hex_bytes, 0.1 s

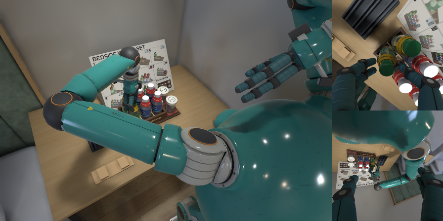R 208 251 325, -62 78 9, -46 -28 -84, 126, tips 0 -75 146, 12 74 147, -12 74 147. L -96 605 571, 0 100 1, 21 -1 98, 49, tips 0 34 145, 12 -32 146, -12 -32 146. Base. Camera 775, 6 75 66, 100 -9 0

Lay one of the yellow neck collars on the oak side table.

8008008008008008000008008008008008008008008008007FD7FE83080080080099A800800800800800800800800800800800800
